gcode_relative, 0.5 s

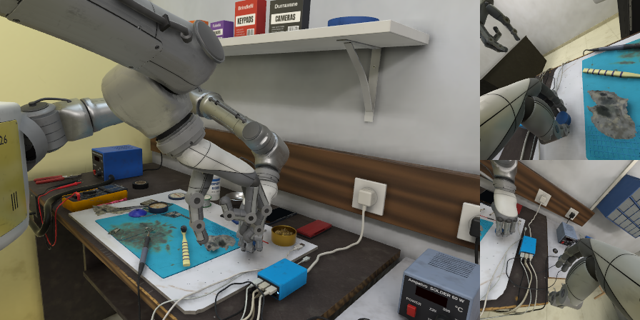R 569 -121 953, 0 0 -100, 95 30 0, 50, tips 13 18 134, 26 84 135, 7 84 136, -11 43 72. L 617 156 800, 0 0 -100, 29 96 0, 22, tips 15 -31 134, 26 -69 136, 7 -69 135, -11 -63 131. Camera 589 -578 1163, 0 98 -22, 100 1 3

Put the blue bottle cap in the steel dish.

T1 G91 G1 X-0.4 Y0.1 Z0.3 A0.0 B0.0 C0.0 S50.2
T2 G91 G1 X-10.6 Y65.2 Z48.2 A-0.8 B0.1 C33.8 S7.0
T2 M100 (thumb) -0.1 -4.1 -1.1
T2 M100 (index) -0.5 1.7 -0.7
T2 M100 (middle) 0.2 -1.1 0.4
